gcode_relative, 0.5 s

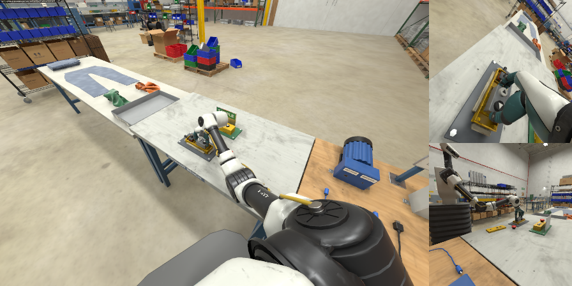R 616 -279 56, 0 0 -100, 92 39 0, 61, tips 15 7 125, 24 83 125, 6 84 125, -10 42 56, -22 42 51. Base. Head -30 45. Camera 65 -45 648, 61 -35 -71, -50 -87 0

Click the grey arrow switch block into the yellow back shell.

G91 G1 X0.2 Y0.4 Z-12.9 A-0.2 B-0.4 C-0.5 S46.9
M100 (ring) 0.4 1.1 -0.7
